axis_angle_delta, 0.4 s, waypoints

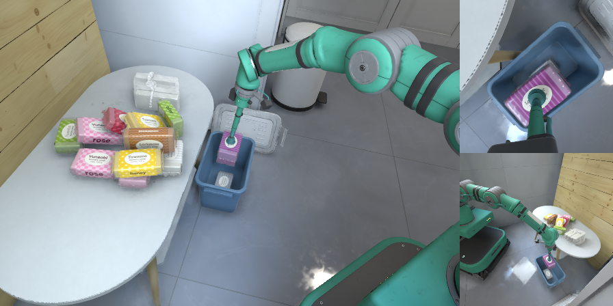R 793 37 271, 5 9 -99, 25 -96 -7, 0. Camera 173 543 1051, 53 -44 -72, -54 -83 11

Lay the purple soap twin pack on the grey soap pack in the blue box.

position: 0.0 0.0 -1.0; rotation: 0.91 -0.40 -0.06 0.1
